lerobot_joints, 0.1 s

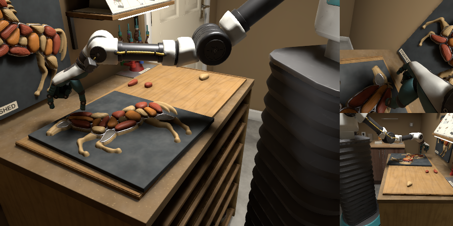R joints 43 8 52 5 -51 1, 683 -319 79, 12 -1 -99, 99 -10 12, 52, tips 16 1 124, 15 92 125, 6 44 74, -10 41 66, -21 39 59. Torso joints 443. Base. Camera 526 513 471, -17 -86 -47, -98 20 -1
{"j1.pos": 43.1, "j2.pos": 8.0, "j3.pos": 51.5, "j4.pos": 5.2, "j5.pos": -50.9, "j6.pos": 1.0, "grip.pos": 54, "thumb_x.pos": 16.1, "thumb_y.pos": 0.7, "thumb_z.pos": 124.3, "index_x.pos": 14.9, "index_y.pos": 91.8, "index_z.pos": 125.1, "middle_x.pos": 6.3, "middle_y.pos": 43.7, "middle_z.pos": 73.9, "ring_x.pos": -9.6, "ring_y.pos": 40.7, "ring_z.pos": 66.2, "little_x.pos": -21.2, "little_y.pos": 38.8, "little_z.pos": 59.3, "t1.pos": 442.8, "forward.pos": 0.0, "left.pos": 0.0, "turn_left.pos": 0.0}

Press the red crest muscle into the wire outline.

{"j1.pos": 40.6, "j2.pos": 8.4, "j3.pos": 57.1, "j4.pos": 5.3, "j5.pos": -57.3, "j6.pos": 2.1, "grip.pos": 53, "thumb_x.pos": 14.8, "thumb_y.pos": 1.4, "thumb_z.pos": 124.3, "index_x.pos": 14.9, "index_y.pos": 91.9, "index_z.pos": 125.1, "middle_x.pos": 6.3, "middle_y.pos": 43.7, "middle_z.pos": 74.0, "ring_x.pos": -9.6, "ring_y.pos": 40.7, "ring_z.pos": 66.2, "little_x.pos": -21.0, "little_y.pos": 38.8, "little_z.pos": 59.3, "t1.pos": 443.0, "forward.pos": 0.0, "left.pos": 0.0, "turn_left.pos": 0.0}
